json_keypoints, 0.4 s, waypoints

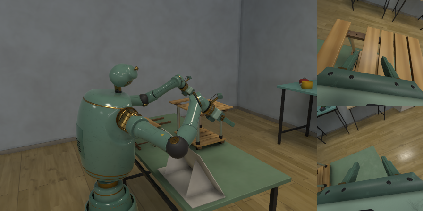R 552 -409 365, 78 -17 -60, -21 -98 1, 66. L 746 213 331, 73 2 -69, 2 -100 -1, 66. Base. Camera -276 -1424 828, 39 88 -28, 91 -41 -4
{"right": {"points": [458.0, -388.5, 436.7, 560.9, -367.1, 364.6, 543.0, -451.1, 365.3]}, "left": {"points": [659.3, 210.1, 413.6, 747.5, 169.7, 330.9, 745.4, 255.8, 331.4]}, "base": [0.0, 0.0, 0.000]}

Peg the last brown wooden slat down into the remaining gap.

{"right": {"points": [457.7, -388.4, 436.8, 560.6, -367.0, 364.7, 542.8, -450.9, 365.4]}, "left": {"points": [649.9, 209.9, 436.3, 737.9, 169.8, 353.4, 735.8, 255.4, 353.9]}}
